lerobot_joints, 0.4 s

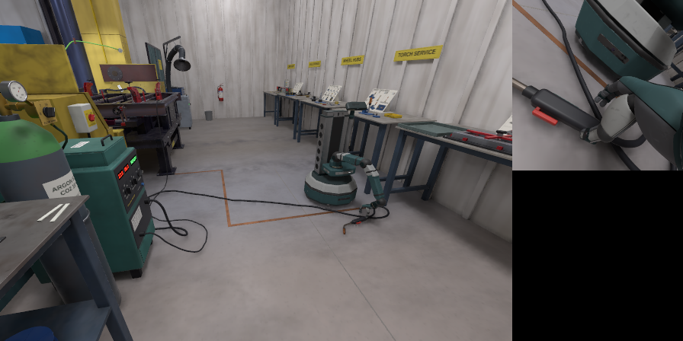R joints -10 75 71 71 -171, 506 61 76, 1 -10 -100, -100 -5 0, 62, tips 15 8 124, 21 85 126, 4 85 125. Torso joints 21. Base. Camera 1886 -1323 1296, -89 21 -41, 24 97 0
{"j1.pos": -10.4, "j2.pos": 75.0, "j3.pos": 71.2, "j4.pos": 71.0, "j5.pos": -170.7, "grip.pos": 65, "thumb_x.pos": 14.9, "thumb_y.pos": 8.0, "thumb_z.pos": 124.0, "index_x.pos": 20.7, "index_y.pos": 84.7, "index_z.pos": 125.7, "middle_x.pos": 3.8, "middle_y.pos": 85.4, "middle_z.pos": 125.4, "t1.pos": 21.0, "forward.pos": 0.0, "left.pos": 0.0, "turn_left.pos": 0.0}

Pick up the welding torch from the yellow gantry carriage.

{"j1.pos": -11.0, "j2.pos": 77.6, "j3.pos": 69.2, "j4.pos": 69.6, "j5.pos": -170.4, "grip.pos": 65, "thumb_x.pos": 14.9, "thumb_y.pos": 8.0, "thumb_z.pos": 124.0, "index_x.pos": 20.7, "index_y.pos": 84.9, "index_z.pos": 125.7, "middle_x.pos": 3.8, "middle_y.pos": 84.7, "middle_z.pos": 125.1, "t1.pos": 20.9, "forward.pos": 0.1, "left.pos": 0.0, "turn_left.pos": 0.0}
